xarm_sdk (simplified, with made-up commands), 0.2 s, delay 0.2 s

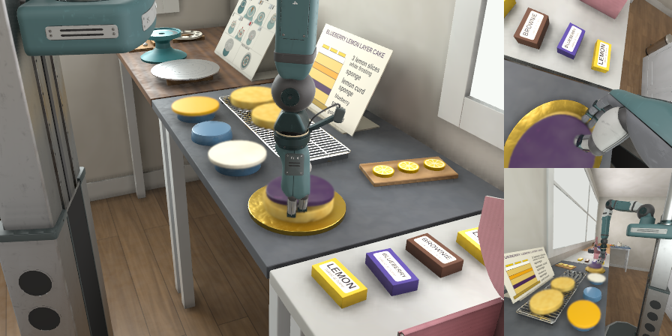R 420 -70 927, 10 59 -80, -14 -79 -60, 26, tips 15 27 124, 21 67 126, 4 67 126. Camera 269 -979 1469, 6 89 -46, 100 -7 -1
arm.set_servo_cartesian([419.8, -69.6, 927.4, -143.0, 0.3, -10.0])
arm.set_gripper_position(227)
arm.move_thumb(15.2, 26.7, 124.3)
arm.move_index(21.3, 67.3, 125.7)
arm.move_middle(3.9, 67.4, 125.6)

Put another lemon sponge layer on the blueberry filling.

arm.set_servo_cartesian([416.6, -88.2, 951.9, -143.0, 0.2, -10.0])
arm.set_gripper_position(266)
arm.move_thumb(15.6, 24.2, 124.4)
arm.move_index(21.3, 69.9, 125.5)
arm.move_middle(3.9, 69.4, 125.6)
